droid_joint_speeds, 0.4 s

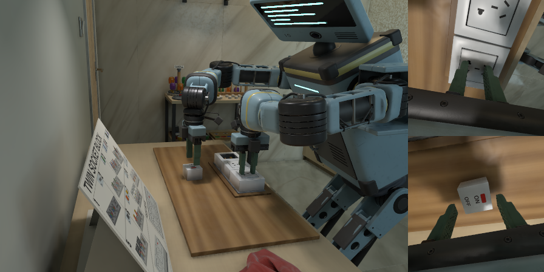R joints 121 11 -101 79 -86 80 -123, 541 -18 84, 0 0 -100, -19 98 0, 66. L joints 114 30 -96 124 82 -85 10, 378 84 75, 1 -1 -100, -99 -11 -1, 26. Torso joints 386. Base. Camera 686 1006 460, -17 -95 -28, -99 16 3

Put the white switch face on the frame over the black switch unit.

[0.00, 0.00, 0.00, -0.01, 0.00, 0.00, -0.01, 0.40, -0.04, -0.01, -0.04, -0.03, -0.06, 0.03, -0.01, 0.76, -0.002, 0.000, 0.000, 0.000]
